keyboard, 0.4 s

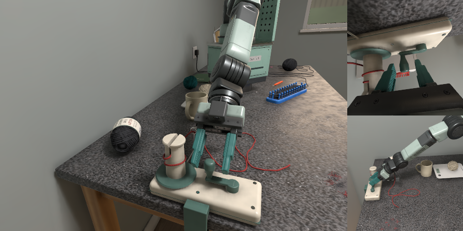R 57 238 302, -32 59 -74, 92 0 -40, 47. Camera 1069, -2 41 91, 100 5 0

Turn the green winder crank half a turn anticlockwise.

> d19 r64 w47
